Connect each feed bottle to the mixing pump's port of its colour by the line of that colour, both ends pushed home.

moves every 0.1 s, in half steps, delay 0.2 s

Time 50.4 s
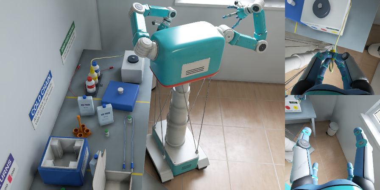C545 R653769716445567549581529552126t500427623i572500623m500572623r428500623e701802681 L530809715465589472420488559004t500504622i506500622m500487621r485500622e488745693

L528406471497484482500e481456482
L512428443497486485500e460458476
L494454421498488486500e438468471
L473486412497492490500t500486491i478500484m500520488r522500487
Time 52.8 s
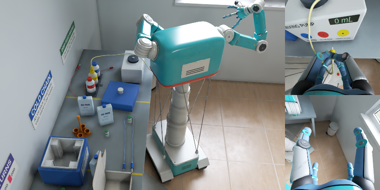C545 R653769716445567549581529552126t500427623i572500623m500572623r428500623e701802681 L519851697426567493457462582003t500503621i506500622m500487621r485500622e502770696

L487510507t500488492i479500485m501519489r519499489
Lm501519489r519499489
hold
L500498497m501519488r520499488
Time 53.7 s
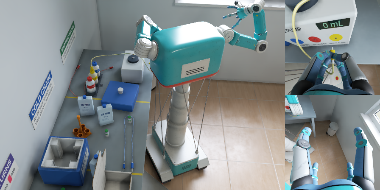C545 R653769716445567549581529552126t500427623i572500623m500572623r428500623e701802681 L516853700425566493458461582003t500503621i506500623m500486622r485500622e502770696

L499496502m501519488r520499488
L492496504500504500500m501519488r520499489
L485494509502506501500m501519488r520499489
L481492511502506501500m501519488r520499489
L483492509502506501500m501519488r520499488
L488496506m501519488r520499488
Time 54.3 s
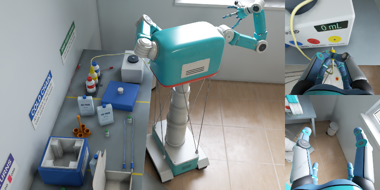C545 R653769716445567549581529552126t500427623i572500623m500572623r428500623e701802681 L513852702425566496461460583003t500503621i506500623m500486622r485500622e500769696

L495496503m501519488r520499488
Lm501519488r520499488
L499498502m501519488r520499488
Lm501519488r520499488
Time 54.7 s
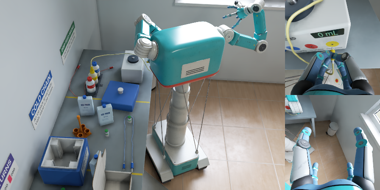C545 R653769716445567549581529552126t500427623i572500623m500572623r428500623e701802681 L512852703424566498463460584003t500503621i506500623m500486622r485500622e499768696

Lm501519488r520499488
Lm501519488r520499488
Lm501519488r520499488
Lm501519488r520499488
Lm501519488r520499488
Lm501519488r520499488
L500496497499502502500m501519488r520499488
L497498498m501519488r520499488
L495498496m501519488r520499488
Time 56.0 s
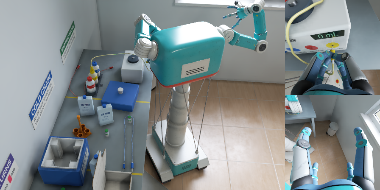C545 R653769716445567549581528552126t500427623i572500623m500572623r428500623e701802681 L511852703424565498463460584003t500503621i506500623m500486622r485500622e499768696

L493498499m502519488r520498488
L490498500m502519488r520498488
L489498501m502519488r520498488
L484500500t500487491i477500483m502520487r521498487
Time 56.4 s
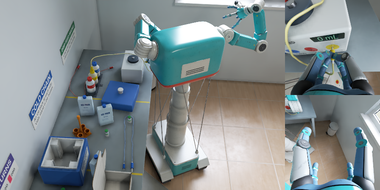C545 R654769716445567549581529552126t500427623i572500623m500572623r428500623e701802681 L509852703424565498463460584003t500503621i506500623m500486621r485500622e497768696

L482500501t500485490i475500481m502523485r524498485
L477502500t500483488i472500478m501526482r526498483
L474502500t500483487i471500477m501527481r527498482
L472504500i471500476m502527481r527498482
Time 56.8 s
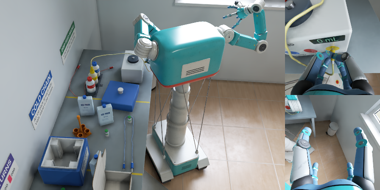C545 R654769715445567549581529552126t500427623i572500623m500572623r428500623e701802681 L508852703425566498463460584003t500503621i506500622m500486621r485500622e496767696

L470504499r527500481
L477504500
L480502499
L488500498
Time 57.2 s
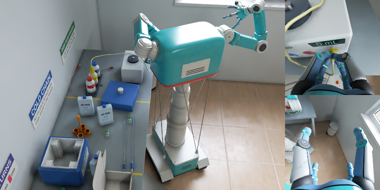C545 R654769716445567549581529552126t500427623i572500623m500572623r428500623e701802681 L506852703425566498463461584003t500502620i506500622m500486621r485500621e495767696

L497496498
L504496498
L507496498
hold
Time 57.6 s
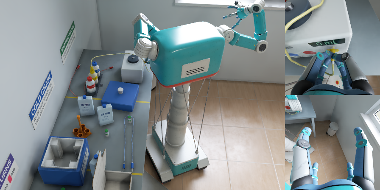C545 R653769716445567549581529552126t500427623i572500623m500572623r428500623e701802681 L507852703424565498463460584003t500502620i506500622m500486621r486500621e496767696

hold
L502496497t500487491i477500483m500521487r521500487
L501496498t500495497i492500495m500508496r508500496
Lt500501500i501500500m500499500r499500500
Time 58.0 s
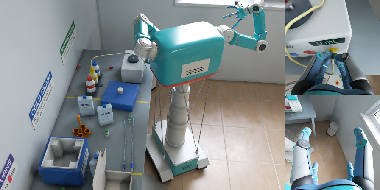C545 R653769716445567549581528552126t500427623i572500623m500572623r428500623e701802681 L507852703424565498464460584003t500502621i506500622m500486621r486500622e496768696

Lt500502500i502500500m500498500r498500500
L501498498t500503500i502500500m500497500r498500500
L501496498t500503499i503500499m500497499r497500499
L510484500502494497500t500515501i513500499m500488500r488500500
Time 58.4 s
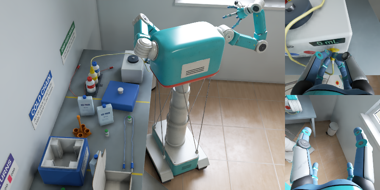C545 R653769716445567549581528552126t500427623i572500623m500572623r428500623e701802681 L507852703424565498463460584009t500506621i510500623m500483622r482500622e496767696

L517470504505486494500t500515502i512500500m500488501r486500500
L519456508506480489500t500513502m500492502r490500501
L517448511508474486500i505500501m500500501r499500501
L512448514510470485500m500504500r505500500
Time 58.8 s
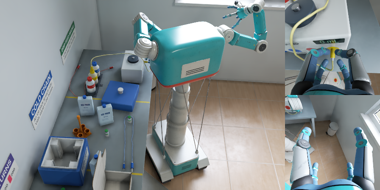C545 R654769716445567549581529552126t500427623i572500623m500572623r428500623e701802681 L510847704428569493454460579034t500520623i521500623m500473623r471500622e494764696

L506450518511466486500t500501500m500504500r507500500e471464495
L498454519510464487500t500501500i501500500r505500500
L492458519509464489500
L486464517509464489500
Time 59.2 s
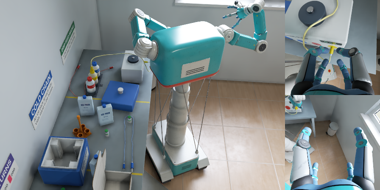C545 R654769716445567549581529552126t500427623i572500623m500572623r428500623e701802681 L512837707439577483433460562033t500523623i522500623m500476623r476500623e487756695

L482466519509464489500
L478468518507464491500
L476472517508464493500
L473476517508462493500
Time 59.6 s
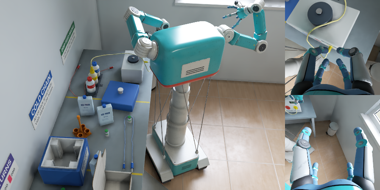C545 R653769716445567549581529552126t500427623i572500623m500572623r428500623e700802681 L508830711451583473416463540033t500523623i523500623m500477623r477500623e479753692

L471478518508462493500e467488487
L468480515507462495500
L468480515505462497500
L467484512505462497500
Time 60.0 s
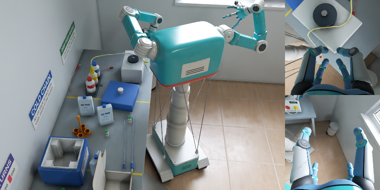C545 R653769716445567549581528552126t500427623i572500623m500572623r428500623e701802681 L502825715466587465406466509033t500523623i523500623m500477623r477500623e471750689

L466486514507462498500
L464488513507462498500
L464488513504462498500
L463490511503460500500e474498484
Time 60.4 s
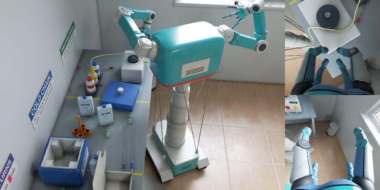C545 R653769716445567549581529552126t500427623i572500623m500572623r428500623e701802681 L496823717477589462406469484033t500523623i523500623m500477623r477500623e464750686

L464492510503462500500e477494484
L463492509504462501500
L463494509504462501500
L461496507502462501500
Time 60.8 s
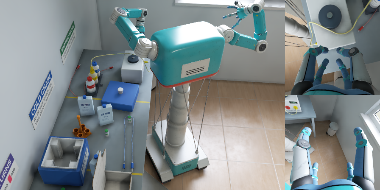C545 R653769716445567549581529552126t500427623i572500623m500572623r428500623e701802681 L488822720489591459415470457033t500523623i523500623m500477623r477500623e458749682

L462496506502462501500
L461498504503460502500
L461500504503460502500
L462500503502462501500
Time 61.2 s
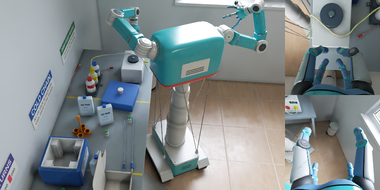C545 R653769716445567549581529552126t500427623i572500623m500572623r428500623e701802681 L479821721501592460434471431033t500523623i523500623m500477623r477500623e452750679

L462500503502462501500e480502484
L462502500500462503500e481498482
L463504499500462503500
L463506499500462503500
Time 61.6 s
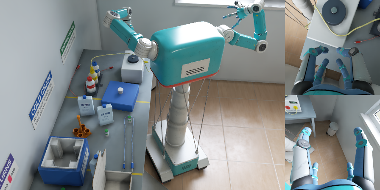C545 R653769716445567549581529552126t500427623i572500623m500572623r428500623e701802681 L472822722510592463453471416033t500523623i523500623m500477623r477500623e448751675

L461506497500460503500
L463506496500460503500
L464508494502462501500
L462510493502462501500
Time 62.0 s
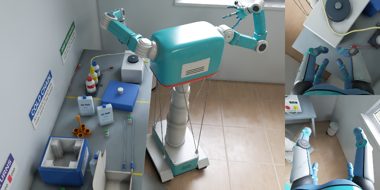C545 R653769716445567549581529552126t500427623i572500623m500572623r428500623e701802681 L464824722519593468480471406033t500523623i523500623m500477623r477500623e443752671

L463512491499460502500e480504477
L465512490499460502500e482502481
L466512491500462500500e481500472
L464514487500462500500
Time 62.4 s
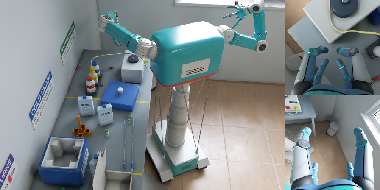C545 R653769716445567549581528552126t500427623i572500623m500572623r428500623e701802681 L456827720527593474508471405033t500523623i523500623m500477623r477500623e439753665

L466518485500462500500
L468520482501462498500
L469520481501460498500
L471520479500460497500
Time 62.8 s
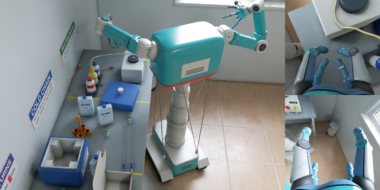C545 R653769716445567549581529552126t500427623i572500623m500572623r428500623e701802681 L448832717534593485538472412033t500523623i523500623m500477623r477500623e434754659

L469524478501460496500
L470526476502462494500
L473528473502462494500
L477532471501462493500e483510463
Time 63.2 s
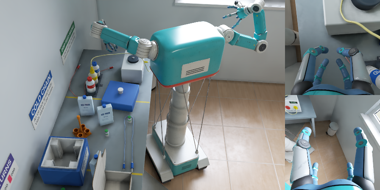C545 R653769716445567549581529552126t500427623i572500623m500572623r428500623e701802681 L443837714540592495558471424033t500523623i523500623m500477623r477500623e429757650

L479536468500462490500e484512462
L481538467502464488500
L483544463503464487500
L489544466503468487500
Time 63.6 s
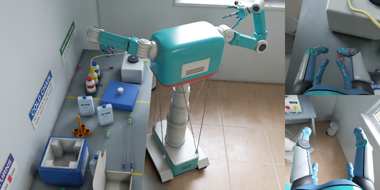C545 R653769716445567549581529552126t500427623i572500623m500572623r428500623e701802681 L438845707546588508575466443033t500523623i523500623m500477623r477500623e425760642

L494544469501472486500
L497538478503478487500e492538471
L500534484500484490500e496538473
L502524491499492494500e498530486
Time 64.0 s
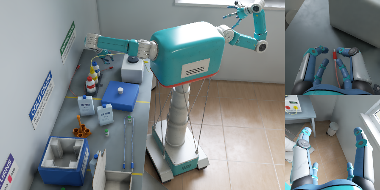C545 R653769716445567549581529552126t500427623i572500623m500572623r428500623e701802681 L437854702552583520581459458033t500523623i523500623m500477623r477500623e423767634

L504516495e501518493
hold
hold
hold
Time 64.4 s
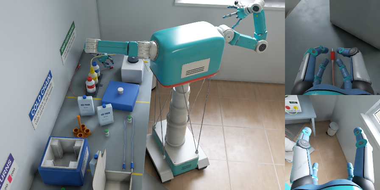C545 R653769716445567549581529552126t500427623i572500623m500572623r428500623e701802681 L437859700553582521582457461033t500523623i523500623m500477623r477500623e423771632

L502498501
hold
L500498500
hold
hold
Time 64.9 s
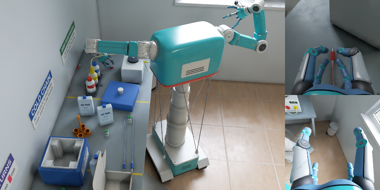C545 R653769715445567549581529552126t500427623i572500623m500572623r428500623e701802681 L437859700553582521582457461033t500523623i523500623m500477623r477500623e423771632

L500506497
L501514496500502500500
L501520493e501524496
L499522494501502498500e502528494
L499520494
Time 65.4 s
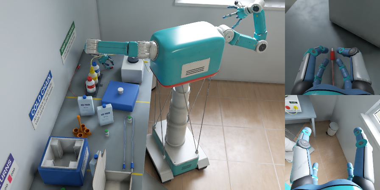C545 R653769716445567549581529552126t500427623i572500623m500572623r428500623e701802681 L437862700554582521581457460033t500523623i523500623m500477623r477500623e423774632

L500514500
L502510501
L500504500
L500500497
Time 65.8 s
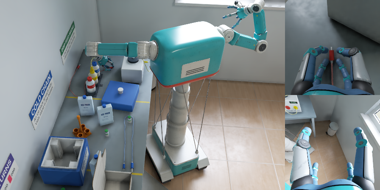C545 R653769716445567549581529552126t500427623i572500623m500572623r428500623e701802681 L437865700554581521581456460033t500523623i523500623m500477623r477500623e423777633

hold
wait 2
L500500500t500495500i495500500m500504500r504500500
L500502500
L501504498t500495500i495500500m500504500r505500500
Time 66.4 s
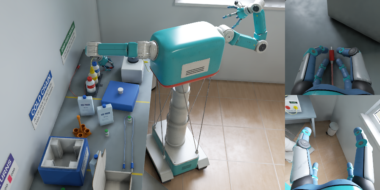C545 R653769716445567549581529552126t500427623i572500623m500572623r428500623e701802681 L437866699554581521581457460032t500523623i523500623m500478623r477500623e423778633

L501504498t500495500i494500500m500504501r505500500
L501504498t500495500i494500500m500503501r504500500
L501506498t500495500i494500500m500498501r499500500
Lt500495500i494500499
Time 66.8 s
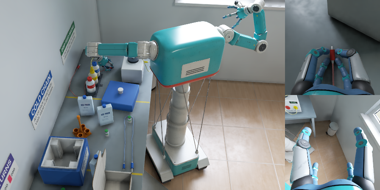C545 R654769715445567549581529552126t500427623i572500623m500572623r428500623e701802681 L437866699554581521581457460019t500516623i517500624m500484623r482500623e424778633

Lt500495500i494500499
Lt500495500i494500500m500497501
Lt500495500r498500501
Lt500499500i499500500m500498501
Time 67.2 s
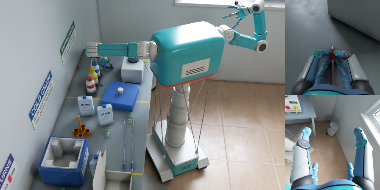C545 R654769715445567549581529552126t500427623i572500623m500572623r428500623e701802681 L437867699554581521581457460013t500510623i510500623m500484622r483500622e424778633

L501502498t500494496i491500494m500507497r507500497
hold
L501498498
L501488498t500496498
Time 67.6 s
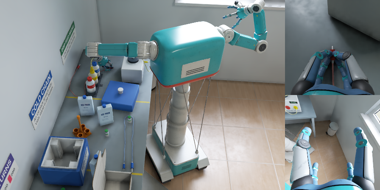C545 R654769716445567549581529552126t500427623i572500623m500572623r428500623e701802681 L437867700554581521581457460010t500508623i509500623m500485622r483500622e424778633

L501478498t500496498m500507497r508500497
L500470500t500495497i492500495m500508496
L500468500t500494497i491500495m500509496r510500496
L502472501t500493496i490500494m500510495r511500495
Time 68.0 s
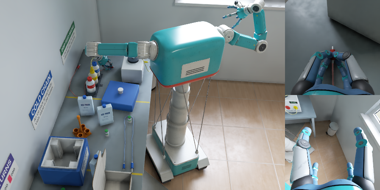C545 R653769716445567549581529552126t500427623i572500623m500572623r428500623e701802681 L437863699554581521581457460008t500507622i506500621m500485622r484500622e423776632

L500476500i489500493m500512494r512500494
L500484500500502500500t500492496i488500493m500513494r513500494
L500490500t500491495i486500492m500514493r514500493
Lt500491494i486500491m500514492r515500492
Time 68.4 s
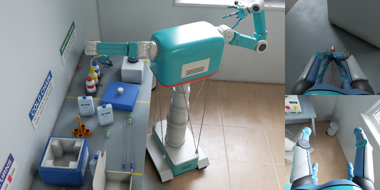C545 R653769715445567549581528552126t500427623i572500623m500572623r428500623e701802681 L437859699554581521581457460007t500506622i506500621m500486622r484500622e422773630

Lt500490493i485500490m500515491r516500491
Lt500489493i484500489m500516490r518500490
Lt500489493i483500488m500517490r519500489
L502494501i482500488
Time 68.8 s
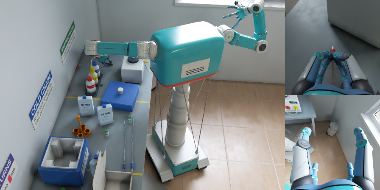C545 R653769716445567549581528552126t500427623i572500623m500572623r428500623e701802681 L437858699554581521580457459006t500506621i505500621m500487621r484500622e422773630

L503478505500504503500
L506458515503510505500t500488492
L512442533504518508500
L520430549504524508500e507466536
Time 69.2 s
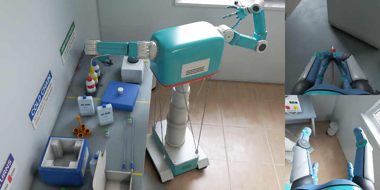C545 R653769715445567549581528552126t500427623i572500623m500572623r428500623e701802681 L437854701553582520580459456006t500506621i505500621m500487621r484500622e422771631

R500498500 L527428565504528511500
L531432576506532512500
L536438577507534511500
L538442574507536511500
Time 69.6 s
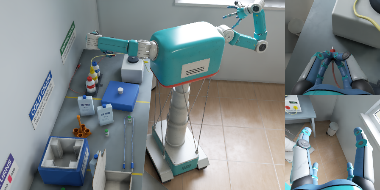C545 R653769716445567549581528552126t500427623i572500623m500572623r428500623e701802681 L443840714550586512572466440005t500506621i505500621m500487621r484500622e425765641

L542444569507536511500
L544446563507536511500
L544450553505536509500e539480564
L547450547507536508500e539478560
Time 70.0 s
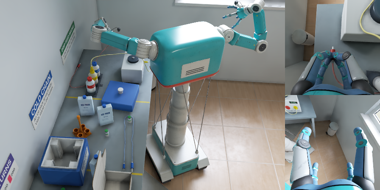C545 R653769716445567549581528552126t500427623i572500623m500572623r428500623e701802681 L451828729545589503556475421005t500506621i505500621m500487621r484500622e432762657

L549450541507536508500m499517491r520500489e539480554
L549454534507536508500m499517491e538480548
L550454530507538508500m499517491
L553456524505538507500m499517490
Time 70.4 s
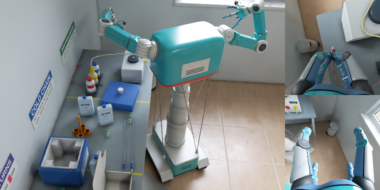C545 R653769716445567549581528552126t500427623i572500623m500572623r428500623e701802681 L461818738539592496534481408005t500506621i505500621m500487621r484500622e440757668

L553456520505536507500m499517490
L554458515505536507500m499517490
L555460511505536504500m499517490
L555462508505538504500m499517490
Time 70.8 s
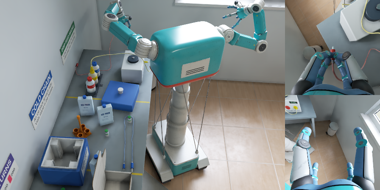C545 R653769716445567549581529552126t500427623i572500623m500572623r428500623e701802681 L472809742532594489508486401005t500506621i505500621m500487622r484500622e448753676

L556464504503538505500m499517490
L558466500503538505500m499517490
L560468499505536504500m499517490e535476520
L561470495505536504500m499517490
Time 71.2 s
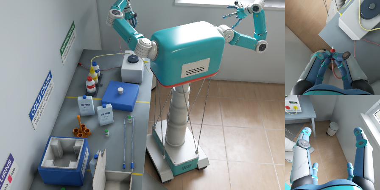C545 R653769716445567549581529552126t500427623i572500623m500572623r428500623e701802681 L484802743525595483481488403005t500506621i505500621m500487622r484500622e456750681

L562472490503536505500m499517490
L561474487502538504500m499517490
L564476484502538504500m499517490
L563478481502538504500m499517490
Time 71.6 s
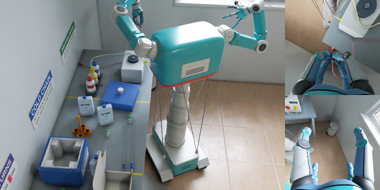C545 R653769716445567549581528552126t500427623i572500623m500572623r428500623e701802681 L497797742516597480455489411005t500506621i505500621m500487622r484500622e463745684

L563480479502538504500m499517490
L561482477500538503500m499517490
L561486472500538503500m499517490r520501489e534482512
L556488471501536506500m498517490r520501488
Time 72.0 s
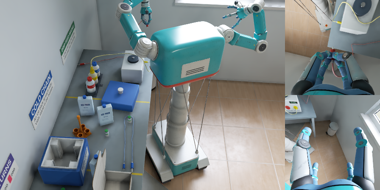C545 R653769716445567549581528552126t500427623i572500623m500572623r428500623e701802681 L511793737507597477432487427005t500506621i505500621m500487622r484500622e470742687

L555490467501536506500m498517490r520501488
L553492466499536504500m498517490r520501488
L547496463498538503500m498517490r520501488
L542498460498538506500m498517490r520501488
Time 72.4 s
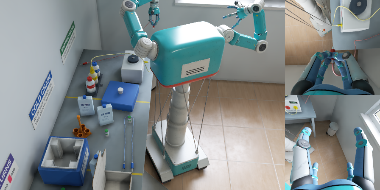C545 R653769716445567549581528552126t500427623i572500623m500572623r428500623e701802681 L522791731497597476416484448005t500506621i505500621m500487622r484500622e476739688

L538502456498538506500m498517490r520501488
L533506452498536506500m498517490r520501488e519490502
L524510450495536506500m498517490r520501488e514490501
L518512448495536506500m498517490r520501488
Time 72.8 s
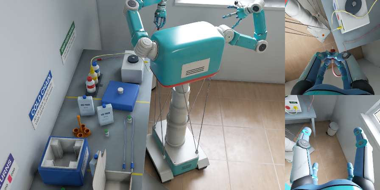C545 R653769716445567549581529552126t500427623i572500623m500572623r428500623e701802681 L530793722485596477406479474005t500506621i505500621m500487622r484500622e480738689

L510516446495536506500m498517490r520501488
L504522444494536508500m498517490r520501488
L498526442493536509500m498517490r520501488
L492530440493536509500m498517490r520501488
